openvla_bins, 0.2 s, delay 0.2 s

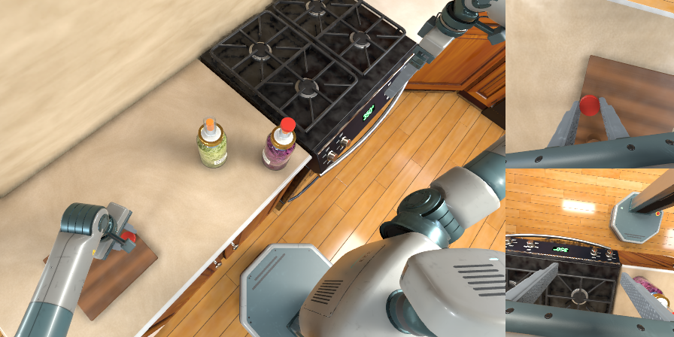R 409 -243 760, -8 37 93, -70 64 -31, 128. L -366 204 826, -8 37 93, -36 86 -37, 40. Base. Camera 913, 8 -36 -93

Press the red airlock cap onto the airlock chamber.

128 128 128 128 128 128 255 148 99 114 128 128 128 59 128 128 128
